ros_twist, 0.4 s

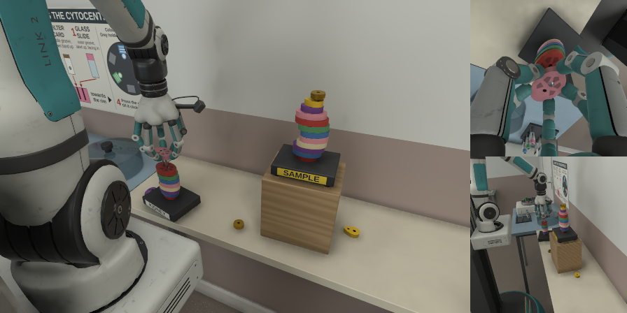R 391 149 175, 0 2 -100, -88 47 1, 37, tips 0 -22 146, 28 -10 145, 14 20 146, -19 27 146, -29 -10 146. Camera -78 -296 523, 76 40 -51, 45 -89 -3

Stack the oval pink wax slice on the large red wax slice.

twist: {linear: {x: 0.000, y: 0.000, z: -0.010}, angular: {x: 0.00, y: 0.00, z: 0.00}}
gripper: {position: 0.023}
thumb: {thumb_x: 0.000, thumb_y: 0.000, thumb_z: 0.000}
index: {index_x: 0.000, index_y: 0.000, index_z: 0.000}
middle: {middle_x: 0.000, middle_y: 0.000, middle_z: 0.000}
ring: {ring_x: 0.000, ring_y: 0.000, ring_z: 0.000}
little: {little_x: 0.000, little_y: 0.000, little_z: 0.000}
